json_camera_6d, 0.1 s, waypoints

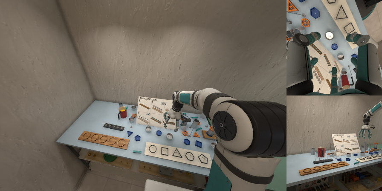R 226 213 741, 0 81 59, -98 -11 16, 113, tips 0 -68 147, 59 -19 147, 37 50 147, -37 50 147, -59 -19 147. Base. Camera 1709, 0 -81 -59
{"arm": {"position": [0.226, 0.213, 0.741], "rotation": [-0.193, 0.575, -0.795, -0.981, -0.114, 0.156], "gripper": 0.113, "thumb": [0.000, -0.068, 0.147], "index": [0.059, -0.019, 0.147], "middle": [0.037, 0.050, 0.147], "ring": [-0.037, 0.050, 0.147], "little": [-0.059, -0.019, 0.147]}, "base": [0.000, 0.000, 0.000]}

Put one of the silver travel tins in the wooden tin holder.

{"arm": {"position": [0.236, 0.252, 0.777], "rotation": [-0.193, 0.580, -0.791, -0.981, -0.114, 0.156], "gripper": 0.094, "thumb": [0.000, -0.060, 0.147], "index": [0.048, -0.016, 0.147], "middle": [0.030, 0.041, 0.147], "ring": [-0.030, 0.041, 0.147], "little": [-0.048, -0.016, 0.147]}, "base": [0.000, 0.000, 0.000]}
